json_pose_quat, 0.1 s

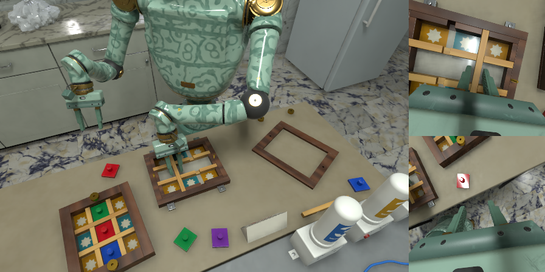R 440 -259 132, 39 16 -91, 42 -91 2, 50. L 460 54 22, 33 26 -91, 62 -79 0, 26. Base. Camera 919 288 761, -65 -18 -74, -28 96 1
{"right": {"position": [0.440, -0.259, 0.132], "rotation": [0.037, -0.953, -0.213, -0.211], "gripper": 0.050}, "left": {"position": [0.460, 0.054, 0.022], "rotation": [0.071, -0.924, -0.318, -0.202], "gripper": 0.026}, "base": [0.000, 0.000, 0.000]}

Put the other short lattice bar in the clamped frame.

{"right": {"position": [0.440, -0.259, 0.133]}, "left": {"position": [0.460, 0.057, 0.041], "rotation": [0.067, -0.922, -0.323, -0.202], "gripper": 0.022}}
